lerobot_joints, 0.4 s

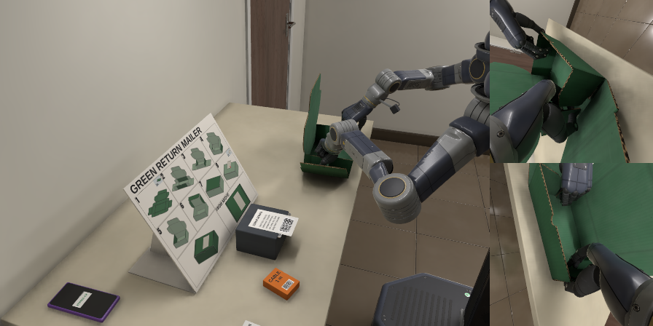R joints 52 65 -91 110 46 -69 7, 475 -138 48, 14 -25 -96, 69 72 -9, 30, tips 12 29 124, 22 70 125, 7 77 123, -10 40 61, -21 40 55. L joints 47 60 -89 96 64 -53 -52, 518 91 16, 46 10 -88, -5 99 9, 0, tips 15 -32 109, 20 -47 105, 7 -45 63, -10 -44 55, -23 -41 50. Torso joints 569. Base. Camera 202 1237 742, 40 -76 -51, -89 -46 -2
{"right_j1.pos": 51.6, "right_j2.pos": 64.8, "right_j3.pos": -90.6, "right_j4.pos": 110.4, "right_j5.pos": 46.1, "right_j6.pos": -68.9, "right_j7.pos": 7.5, "right_grip.pos": 31, "right_thumb_x.pos": 12.0, "right_thumb_y.pos": 29.0, "right_thumb_z.pos": 123.7, "right_index_x.pos": 22.2, "right_index_y.pos": 70.3, "right_index_z.pos": 125.1, "right_middle_x.pos": 6.7, "right_middle_y.pos": 76.9, "right_middle_z.pos": 123.4, "right_ring_x.pos": -9.8, "right_ring_y.pos": 40.4, "right_ring_z.pos": 60.9, "right_little_x.pos": -20.9, "right_little_y.pos": 40.1, "right_little_z.pos": 55.1, "left_j1.pos": 47.5, "left_j2.pos": 59.8, "left_j3.pos": -89.4, "left_j4.pos": 95.8, "left_j5.pos": 64.5, "left_j6.pos": -53.0, "left_j7.pos": -52.0, "left_grip.pos": 0, "left_thumb_x.pos": 15.3, "left_thumb_y.pos": -32.2, "left_thumb_z.pos": 109.5, "left_index_x.pos": 20.0, "left_index_y.pos": -46.9, "left_index_z.pos": 105.5, "left_middle_x.pos": 6.6, "left_middle_y.pos": -45.5, "left_middle_z.pos": 63.3, "left_ring_x.pos": -10.4, "left_ring_y.pos": -43.6, "left_ring_z.pos": 55.1, "left_little_x.pos": -22.6, "left_little_y.pos": -41.3, "left_little_z.pos": 50.4, "t1.pos": 568.6, "forward.pos": 0.0, "left.pos": 0.0, "turn_left.pos": 0.0}

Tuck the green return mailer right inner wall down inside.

{"right_j1.pos": 51.8, "right_j2.pos": 66.9, "right_j3.pos": -91.9, "right_j4.pos": 106.7, "right_j5.pos": 54.4, "right_j6.pos": -59.7, "right_j7.pos": -12.0, "right_grip.pos": 0, "right_thumb_x.pos": 18.8, "right_thumb_y.pos": 59.8, "right_thumb_z.pos": 110.5, "right_index_x.pos": 21.6, "right_index_y.pos": 53.1, "right_index_z.pos": 120.4, "right_middle_x.pos": 5.7, "right_middle_y.pos": 56.9, "right_middle_z.pos": 120.4, "right_ring_x.pos": -9.8, "right_ring_y.pos": 40.9, "right_ring_z.pos": 57.4, "right_little_x.pos": -20.9, "right_little_y.pos": 40.2, "right_little_z.pos": 52.5, "left_j1.pos": 47.2, "left_j2.pos": 59.3, "left_j3.pos": -89.9, "left_j4.pos": 94.8, "left_j5.pos": 65.4, "left_j6.pos": -52.6, "left_j7.pos": -53.4, "left_grip.pos": 0, "left_thumb_x.pos": 20.3, "left_thumb_y.pos": -58.6, "left_thumb_z.pos": 91.1, "left_index_x.pos": 24.0, "left_index_y.pos": -31.8, "left_index_z.pos": 93.4, "left_middle_x.pos": 6.6, "left_middle_y.pos": -44.7, "left_middle_z.pos": 62.6, "left_ring_x.pos": -10.6, "left_ring_y.pos": -43.3, "left_ring_z.pos": 55.8, "left_little_x.pos": -22.2, "left_little_y.pos": -41.4, "left_little_z.pos": 50.3, "t1.pos": 567.9, "forward.pos": 0.2, "left.pos": 0.1, "turn_left.pos": 0.0}
